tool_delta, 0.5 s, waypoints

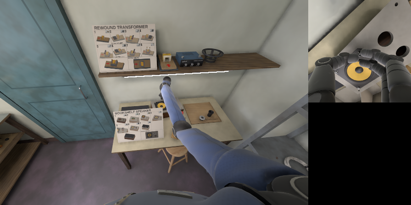R 117 849 865, -1 100 1, 83 1 -56, 1, tips 0 -13 158, 15 11 160, -15 10 160. Base. Head -5 45. Camera 1752, 0 71 70, 100 0 0

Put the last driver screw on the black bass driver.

R501503505500500500499t500500500i500500500m500500500 B500500500
